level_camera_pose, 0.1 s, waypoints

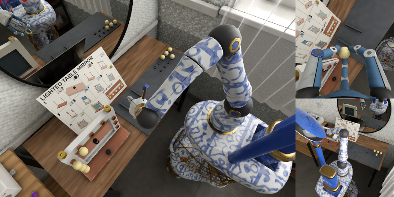R -50 677 369, -21 76 61, 71 55 -44, 25, tips 0 -20 146, 16 10 146, -19 11 146. Base. Camera 905, 0 86 51, 100 0 0
R487669342479576561571555456025t500500500i500500500m500500500 B500500500

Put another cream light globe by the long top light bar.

R468664302437546563576553538010t500510496i488491493m513493494
